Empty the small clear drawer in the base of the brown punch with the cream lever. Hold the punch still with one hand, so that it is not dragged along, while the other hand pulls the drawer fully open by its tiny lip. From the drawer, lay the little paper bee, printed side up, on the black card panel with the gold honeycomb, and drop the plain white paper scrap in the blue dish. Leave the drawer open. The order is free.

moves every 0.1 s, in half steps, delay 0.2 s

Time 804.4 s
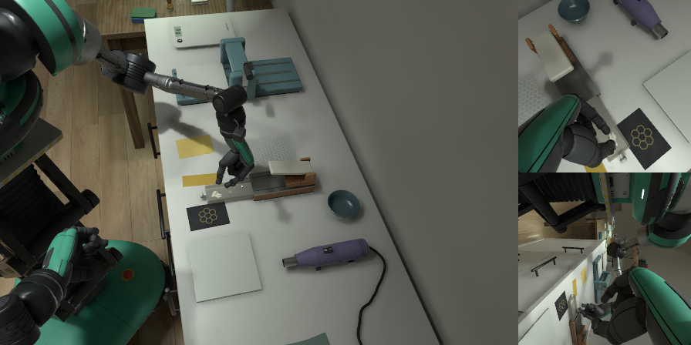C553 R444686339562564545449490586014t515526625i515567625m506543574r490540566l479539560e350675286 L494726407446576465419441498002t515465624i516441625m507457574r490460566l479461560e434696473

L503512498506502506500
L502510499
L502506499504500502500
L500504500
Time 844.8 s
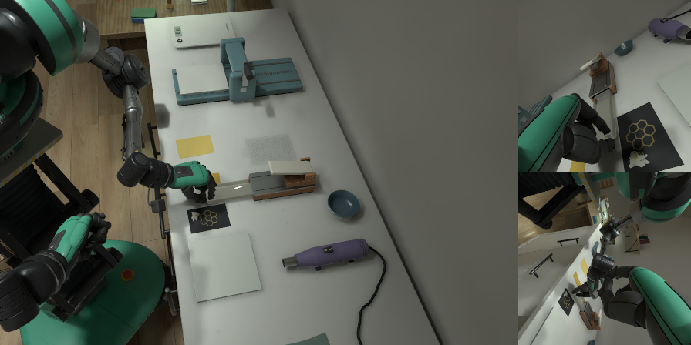C553 R446684342558574533469483594000t533578594i529610622m505540564r490538559l478538554e352674285 L482736402524597504411523461000t515463625i516442626m506456574r491460566l479461559e427699473

L506492503485502534500
L506490503487502533500i500502499
L503492501492502521500
L500496500i500502500
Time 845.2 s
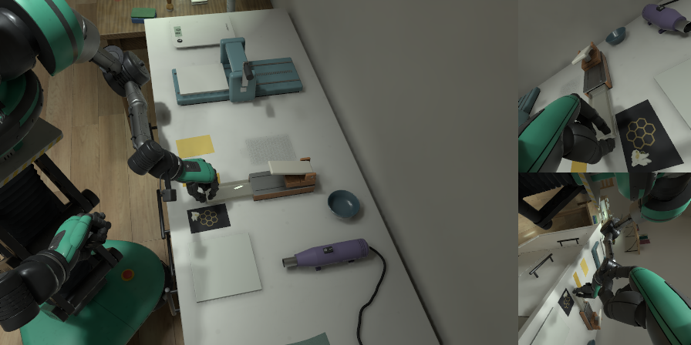C553 R446684342558574533469483594000t533578594i529610622m505540564r490538559l478538554e352674285 L482735402502600495408500461000t515462625i516443625m506456574r491460566l479461559e428698474

hold
hold
Li501503499
hold
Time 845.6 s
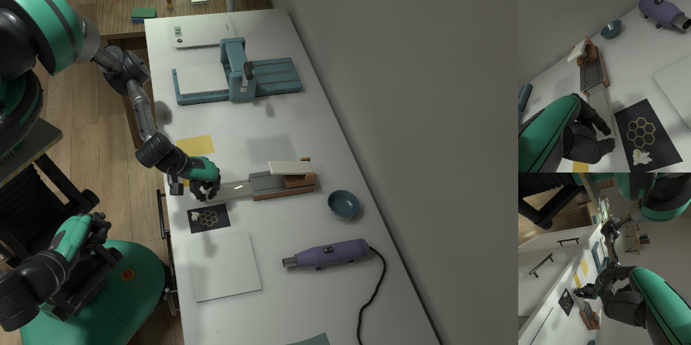C553 R446684342558574533469483594000t533578594i529610622m505540564r490538559l478538554e352674285 L482735402499600493408496461000t515462625i516442626m506456574r491460566l479461559e428698475

Li501504499
hold
hold
hold
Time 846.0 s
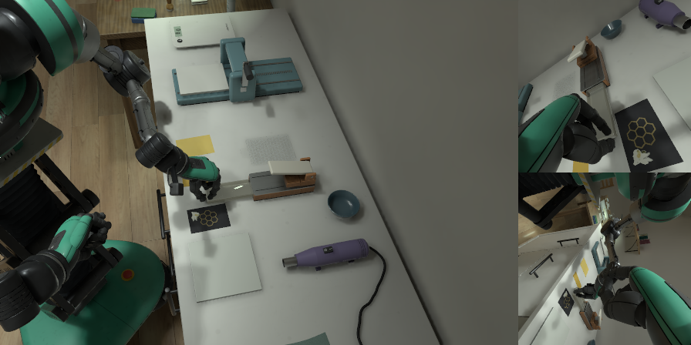C553 R446684342558574533469483594000t533578594i529610622m505540564r490538559l478538554e352674285 L482735402499600493408496461000t515462625i516443626m506456574r491460566l479461559e428698475

hold
Li500504499
hold
hold
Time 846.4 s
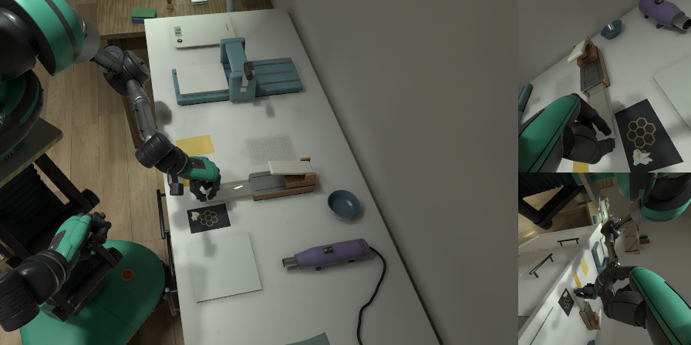C553 R446684342558574533469483594000t533578594i529610622m505540564r490538559l478538554e352674285 L482735402499600493408496461000t515462625i516443626m506456574r491460566l479461559e428698475

Li500504498
hold
hold
hold
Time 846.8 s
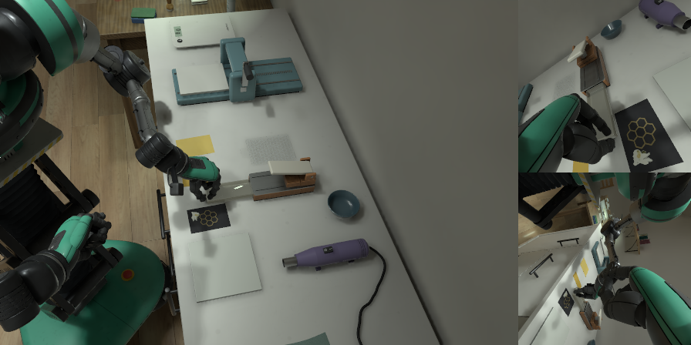C553 R446684342558574533469483594000t533578594i529610622m505540564r490538559l478538554e352674285 L482735402499600493408496461000t515462625i516443625m506456574r491460566l479461559e428698475

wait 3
Li500504499
L500498500499500503500
L500496500497500511500
L501494502493500516500
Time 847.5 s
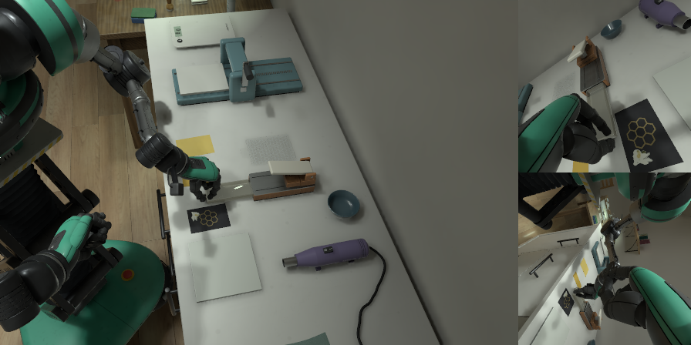C553 R446684342558574533469483594000t533578594i529610622m505540564r490538559l478538554e352674285 L482735402498600493408496461000t515462625i516443625m506456574r491460566l479461559e428698474

L501494502493502516500
L500494500494502510500
hold
hold
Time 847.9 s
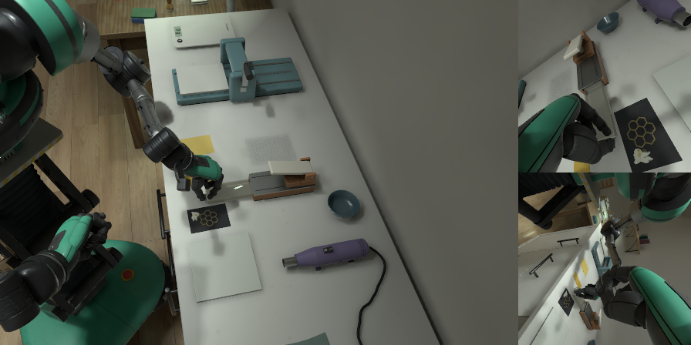C553 R446684342558574533469483594000t533578594i529610622m505540564r490538559l478538554e352674285 L483734403489599489408485463000t515462625i516443625m506456574r491460566l479461559e428698474

hold
hold
Li500504499
Lt501494498i501504499
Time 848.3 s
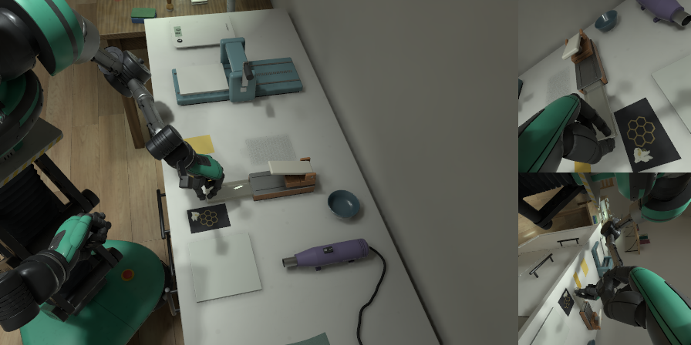C553 R446684342558574533469483594000t533578594i529610622m505540564r490538559l478538554e352674285 L482733402488599488409484463000t515462625i516444625m506456574r491460566l479461559e428698474

hold
Lt501495499
Lt500497500
Lt500497500
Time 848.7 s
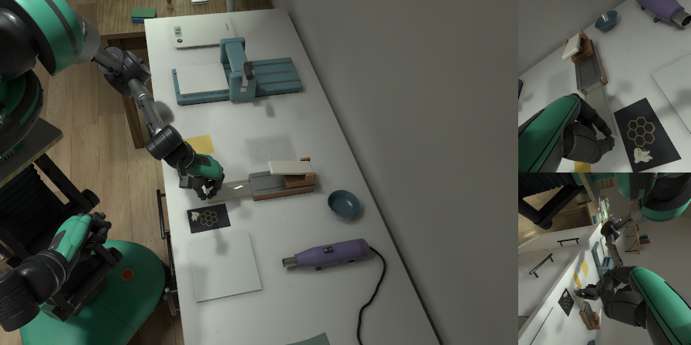C553 R446684342558574533469483594000t533578594i529610622m505540564r490538559l478538554e352674285 L482733402488599488409484463000t516458623i516444626m506456574r491460566l479461559e428698474

Lt500496499
Lt500495498
hold
Li500504499
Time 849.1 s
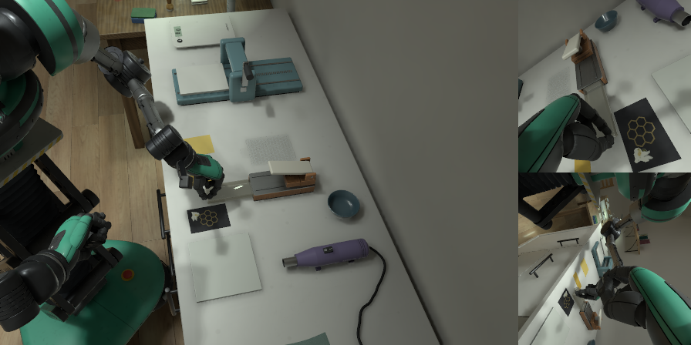C553 R446684342558574533469483594000t533578594i529610622m505540564r490538559l478538554e352674285 L482733402488599488409484463000t516457624i516444626m506456574r491460566l479461559e428698474

Lt499498498
hold
hold
hold
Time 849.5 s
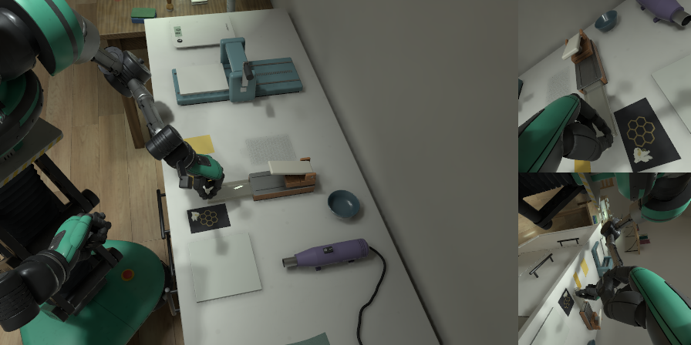C553 R446684342558574533469483594000t533578594i529610622m505540564r490538559l478538554e352674285 L482734402488599488409484463000t515456622i516443626m506456574r491460566l479461559e428698474

L500500500
L501500502
hold
hold
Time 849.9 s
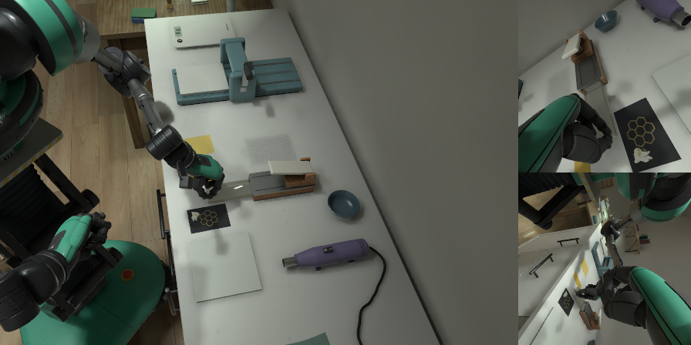C553 R446684342558574533469483594000t533578594i529610622m505540564r490538559l478538554e352674285 L483734402488599488409484463000t515456622i516444626m506456574r491460566l479461559e428698474

hold
Lt501498501
Lt502496501
Lt502495501
Lt502494499
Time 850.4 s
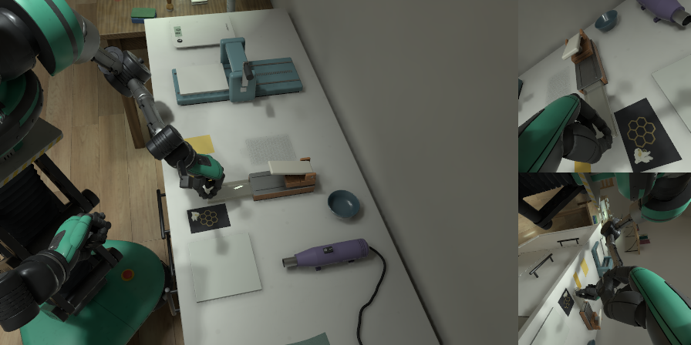C553 R446684342558574533469483594000t533578594i529610622m505540564r490538559l478538554e352674285 L483734403488599488409484463000t515456623i516444626m506456574r491460566l479461559e428698474

Lt502494498
Lt502494496
hold
hold
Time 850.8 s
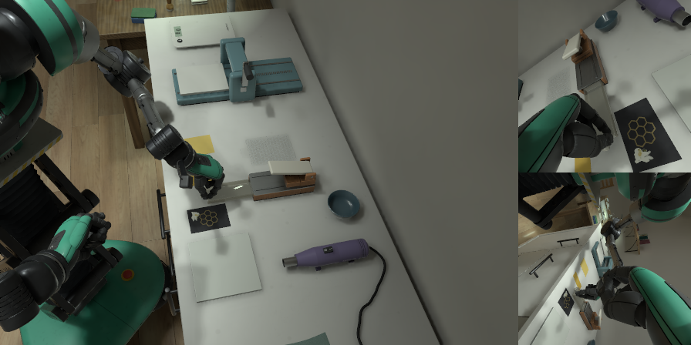C553 R446684342558574533469483594000t533578594i529610622m505540564r490538559l478538554e352674285 L483733403488599488409484463000t516454624i516443626m506456574r491460566l479461559e428698474

hold
hold
L502498499
L504494500
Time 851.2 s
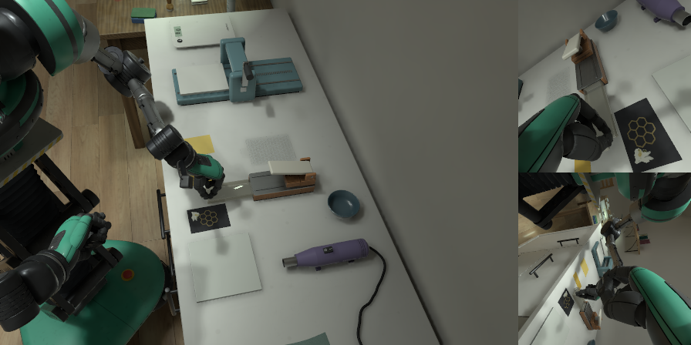C553 R446684342558574533469483594000t533578594i529610622m505540564r490538559l478538554e352674285 L483734403488599488409484463000t516454622i516443626m506456574r491460566l479461559e428698474

L505486501
L508478502
L513472502
L515470503
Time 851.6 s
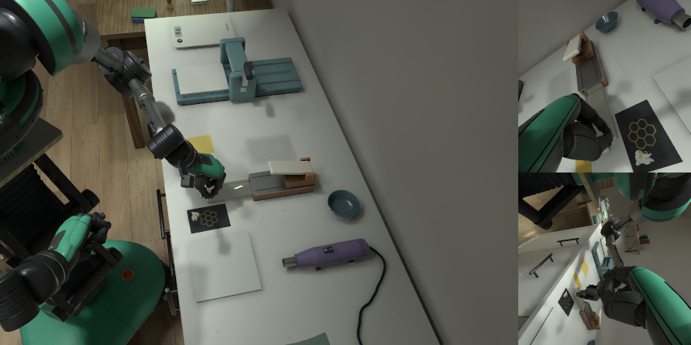C553 R446684342558574533469483594000t533578594i529610622m505540564r490538559l478538554e352674285 L484732403488599488409484463000t516454622i516443626m506456574r491460566l479461559e430698474

L510478501
L503492501
hold
L500500500
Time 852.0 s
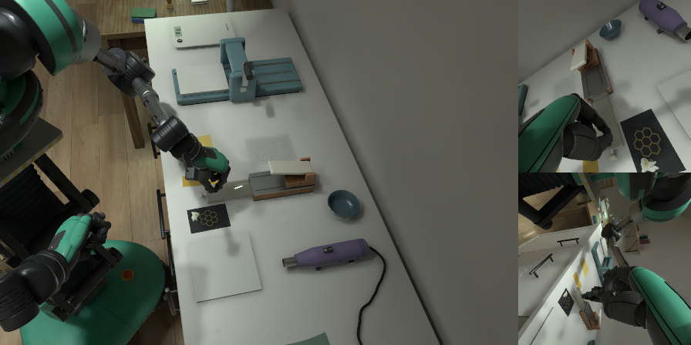C553 R446684342558574533469483594000t533578594i529610622m505540564r490538559l478538554e352674285 L486727403488599488408484463000t516454622i516443626m506456574r491460566l479461559e432697473

L503498498
L516492495502500499500e518496494
L533484490503502494500
L560476483505504488500
L580472479505506485500
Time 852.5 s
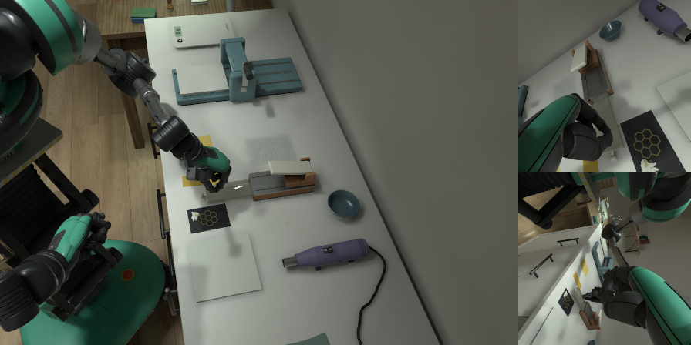C553 R446684342558574533469483594000t533578594i529610622m505540564r490538559l478538554e352674285 L488726402489599489408485463000t516454622i516443626m506456574r491460566l479461559e435697471

L595472479507506484500
L601472483508506482500
L605476485508508482500
L606480487507508480500
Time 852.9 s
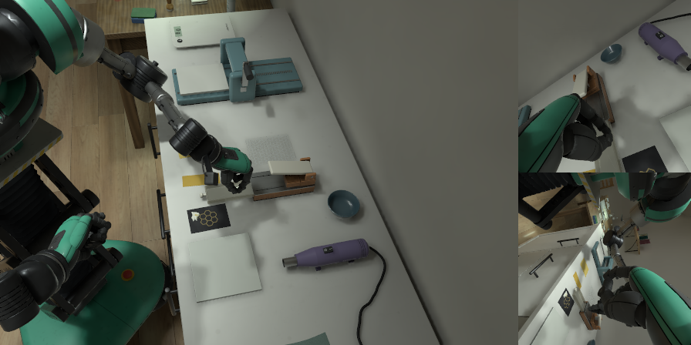C553 R446684342558574533469483594000t533578594i529610622m505540564r490538559l478538554e352674285 L506721398499600494406497466000t516454622i516443626m506456574r491460566l479461559e444694464

L606486491508508479500e539474475
L606490496508508479500
L609494501507508480500
L608500502507508480500
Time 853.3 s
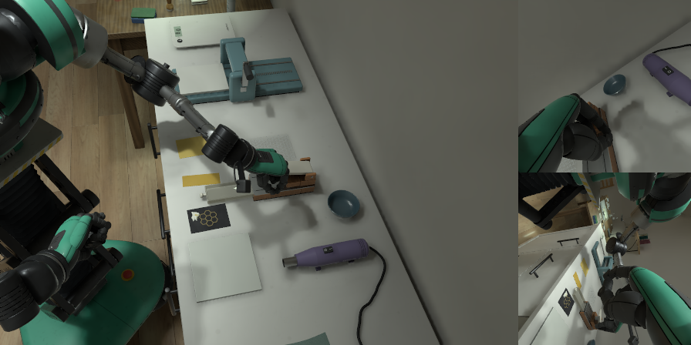C553 R446684342558574533469483594000t533578594i529610622m505540564r490538559l478538554e352674285 L529717396512599500405512472000t516454622i516443626m506456574r491460566l479461559e453688457

L606506507507508480500
L603516509507508480500
L591528514508508482500
L575538514506506483500
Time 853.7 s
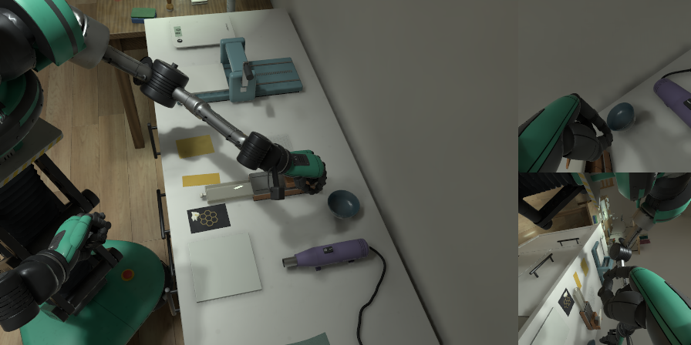C553 R446684342558574533469483594000t533578594i529610622m505540564r490538559l478538554e352674285 L553718397525597504406525478000t516454622i516443626m506456574r491460566l479461559e459684450

L552546514504506486500
L534548510503504489500
L517540506
L508528502
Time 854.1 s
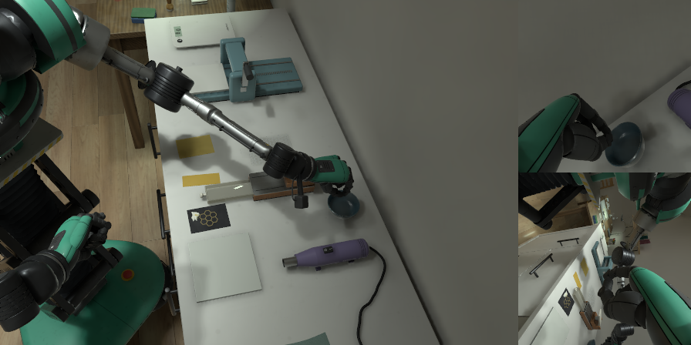C553 R446684342558574533469483594000t533578594i529610622m505540564r490538559l478538554e352674285 L568726399535594507408535484000t516454622i516443626m506456574r491460566l479461559e461682444

L503516501
hold
L498500501
hold
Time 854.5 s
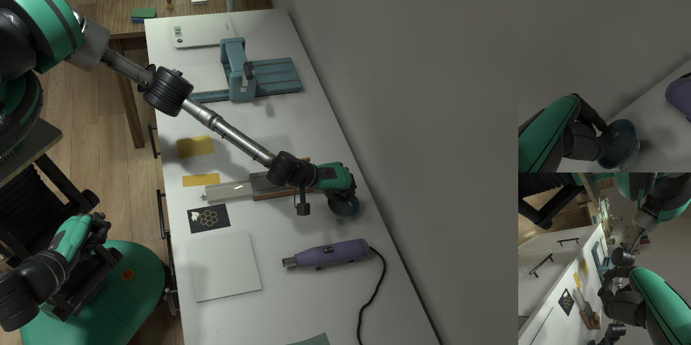C553 R446684342558574533469483594000t533578594i529610622m505540564r490538559l478538554e352674285 L570731400537593507409537484000t516454622i516443626m506456574r491460566l479461559e461682442

Lt500501500i501503499
Li500501500
Li500499500
Li499498500
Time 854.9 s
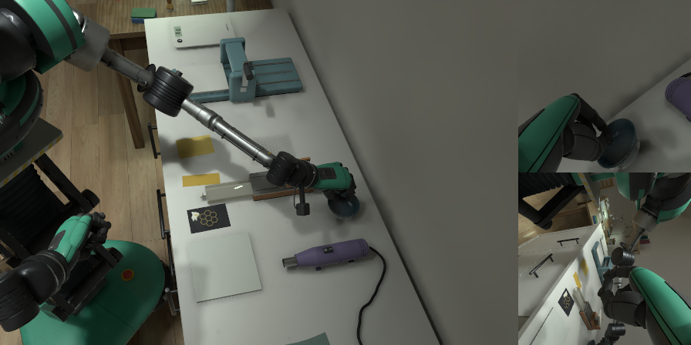C553 R446684342558574533469483594000t533578594i529610622m505540564r490538559l478538554e352674285 L570731400537593507409537484000t516455622i516443626m506456574r491460566l479461559e461682442

Lt500501500i499497500
Lt500502500
Lt500507501i499495500
Lt500510501
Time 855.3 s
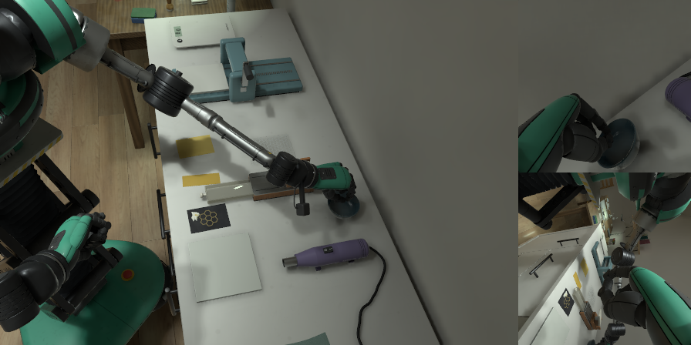C553 R446684342558574533469483594000t533578594i529610622m505540564r490538559l478538554e352674285 L570731400537593507409537484000t516456622i516441626m506456574r491460566l479461559e461682442

Lt500510501
Lt499508501
Li500500499
Lt499503501
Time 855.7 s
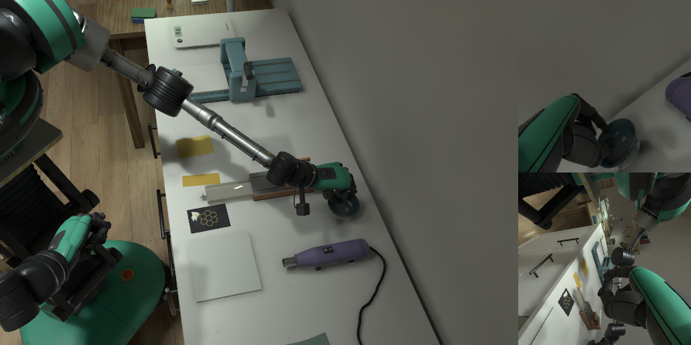C553 R446684342558574533469483594000t533578594i529610622m505540564r490538559l478538554e352674285 L570731400537593507409537484004t516466623i515437626m506456574r491460566l479461559e461682442

hold
hold
L496478500t500503500i500496500
L490454499t500507500i500493500
L478428501500502496500e500498547
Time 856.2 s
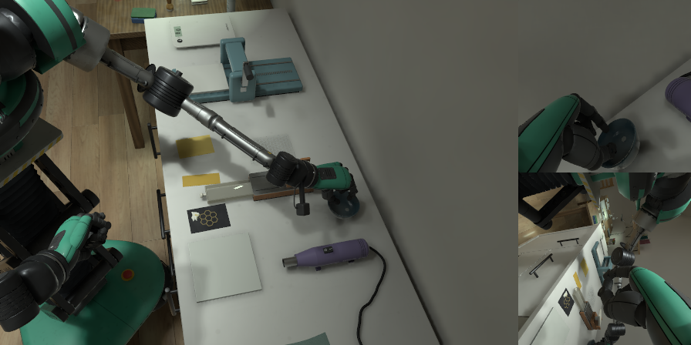C553 R446684342558574533469483594000t533578594i529610622m505540564r490538559l478538554e352674285 L570731400537593507409537484008t515470624i515437625m506456574r491460566l479461559e461682443

L464412502500506493500
L449408504502508487500
L439412506502510483500
L426424508502512480500
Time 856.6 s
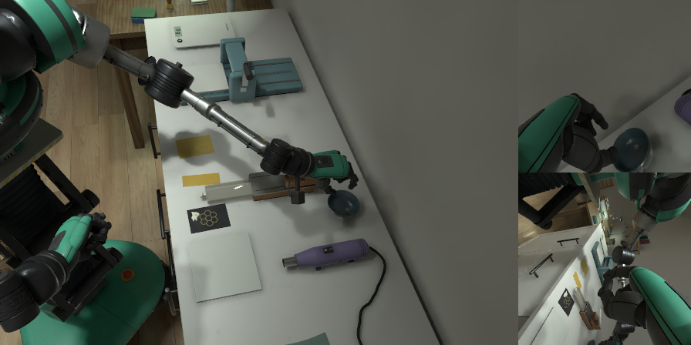C553 R446684342558574533469483594000t533578594i529610622m505540564r490538559l478538554e352674285 L564715400541591506410541486018t515476624i515431625m506456574r491460566l479461559e459683455

L417434512502514476500
L414450511501516474500
L421462512502516476500e467480582
L440474508502514480500
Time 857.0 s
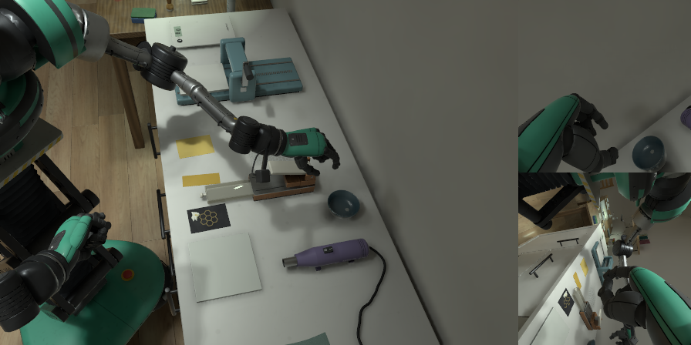C553 R446684342558574533469483594000t533578594i529610622m505540564r490538559l478538554e352674285 L549699402556583503417556495018t515477624i515431625m506456574r491460566l479461559e452683472

L459484505501510486500
L479494500500506493500
hold
L500500500
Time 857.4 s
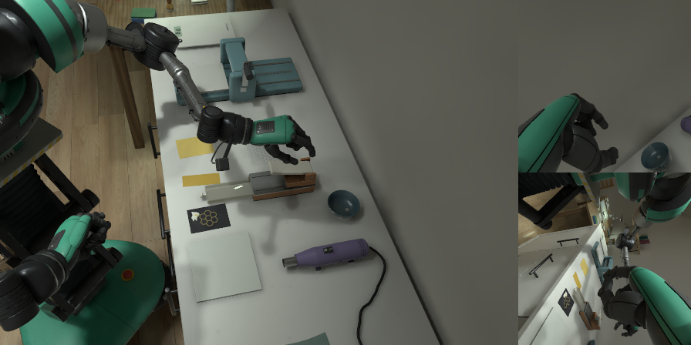C553 R446684342558574533469483594000t533578594i529610622m505540564r490538559l478538554e352674285 L538694404566575498425566502018t515477624i515431625m506456574r491460566l479461559e448679482

hold
hold
hold
hold
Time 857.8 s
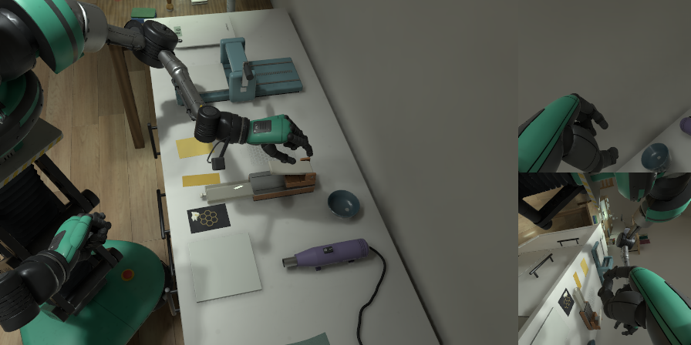C553 R446684342558574533469483594000t533578594i529610622m505540564r490538559l478538554e352674285 L537694404566575498425566503018t515477624i515431625m506456574r491460566l479461559e448679482

hold
hold
hold
hold
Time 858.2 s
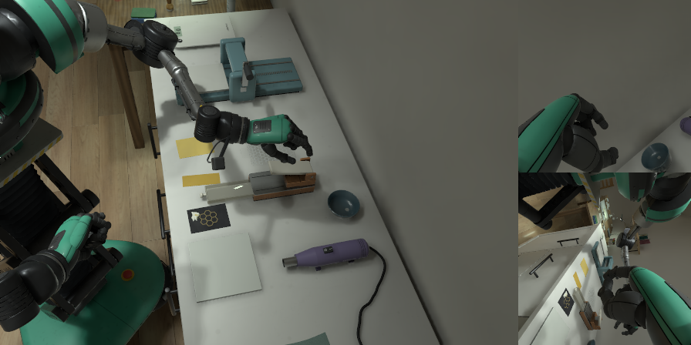C553 R446684342558574533469483594000t533578594i529610622m505540564r490538559l478538554e352674285 L537694404566575498425566503018t515477624i515431625m506456574r491460566l479461559e448679482

done
